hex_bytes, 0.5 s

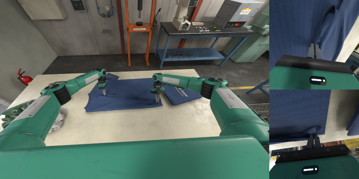R 202 690 415, 4 77 -63, 100 0 5, 4. L -287 705 504, 3 90 -43, 5 -43 -90, 4. Base. Head -3 52. Camera 1525, 0 79 62, 100 0 0

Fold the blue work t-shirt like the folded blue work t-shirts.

7F4806809800800800F6880280C7FF800800800F5F800800800800800
